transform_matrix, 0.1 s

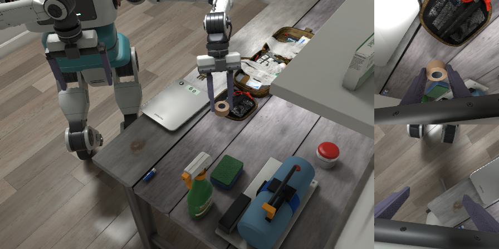R 434 75 195, 0 0 -100, 0 100 0, 128. L 496 481 87, 46 0 -89, 1 100 1, 46. Camera 1265 309 878, -67 5 -74, 12 99 -4
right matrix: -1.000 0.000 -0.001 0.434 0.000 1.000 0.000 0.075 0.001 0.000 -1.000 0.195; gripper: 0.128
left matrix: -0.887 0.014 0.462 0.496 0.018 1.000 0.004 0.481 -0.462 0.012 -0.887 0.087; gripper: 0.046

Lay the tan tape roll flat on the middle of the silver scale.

right matrix: -1.000 0.000 0.001 0.434 0.000 1.000 0.000 0.075 -0.001 0.000 -1.000 0.195
left matrix: -0.887 0.093 0.452 0.463 0.081 0.996 -0.045 0.442 -0.454 -0.003 -0.891 0.086; gripper: 0.037
